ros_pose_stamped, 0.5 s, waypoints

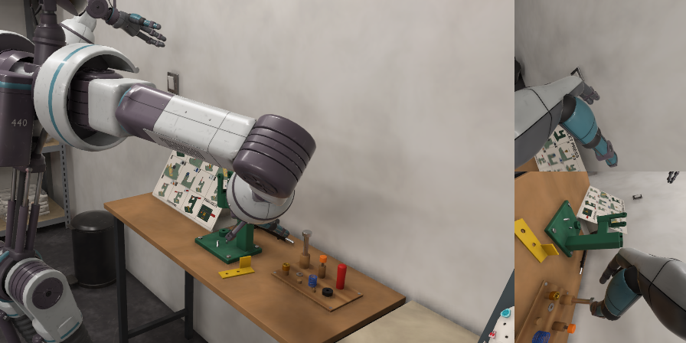R 484 -420 173, 67 -38 -64, 56 82 11, 29, tips 21 24 153, 22 92 154, 9 54 93. L 756 336 646, 48 -84 -27, -71 -55 44, 119, tips 21 14 152, 30 -130 154, 6 -130 154. Base. Camera -735 -1159 837, 78 53 -33, 57 -82 5
right_pose: {position: {x: 0.4839, y: -0.4197, z: 0.1727}, orientation: {x: 0.289, y: 0.857, z: -0.079, w: 0.419}}
right_gripper: {position: 0.0291}
right_thumb: {thumb_x: 0.0214, thumb_y: 0.0237, thumb_z: 0.1530}
right_index: {index_x: 0.0217, index_y: 0.0921, index_z: 0.1544}
right_middle: {middle_x: 0.0090, middle_y: 0.0543, middle_z: 0.0928}
left_pose: {position: {x: 0.7557, y: 0.3364, z: 0.6457}, orientation: {x: 0.764, y: -0.228, z: 0.436, w: 0.418}}
left_gripper: {position: 0.1190}
left_thumb: {thumb_x: 0.0214, thumb_y: 0.0135, thumb_z: 0.1519}
left_index: {index_x: 0.0299, index_y: -0.1296, index_z: 0.1536}
left_middle: {middle_x: 0.0058, middle_y: -0.1301, middle_z: 0.1545}
base: {forward: 0.0000, left: 0.0000, turn_left: 0.000}

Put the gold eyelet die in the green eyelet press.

right_pose: {position: {x: 0.4686, y: -0.4141, z: 0.1527}, orientation: {x: 0.274, y: 0.872, z: -0.079, w: 0.399}}
right_gripper: {position: 0.0290}
right_thumb: {thumb_x: 0.0216, thumb_y: 0.0235, thumb_z: 0.1531}
right_index: {index_x: 0.0216, index_y: 0.0925, index_z: 0.1545}
right_middle: {middle_x: 0.0087, middle_y: 0.0543, middle_z: 0.0922}
left_pose: {position: {x: 0.7561, y: 0.3366, z: 0.6448}, orientation: {x: 0.764, y: -0.228, z: 0.436, w: 0.418}}
left_thumb: {thumb_x: 0.0213, thumb_y: 0.0135, thumb_z: 0.1519}
left_middle: {middle_x: 0.0058, middle_y: -0.1300, middle_z: 0.1545}
base: {forward: -0.0002, left: 0.0002, turn_left: 0.000}
